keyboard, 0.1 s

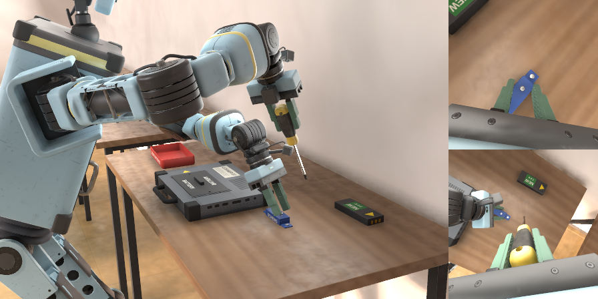R 132 301 1225, 31 93 19, 88 -20 -43, 33. L 121 546 1317, 36 89 -29, -62 -1 -79, 32. Base. Camera 584, -1 28 96, 100 5 0

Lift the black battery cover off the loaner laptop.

R> x33 L> a9 r9 w11 e1 l1
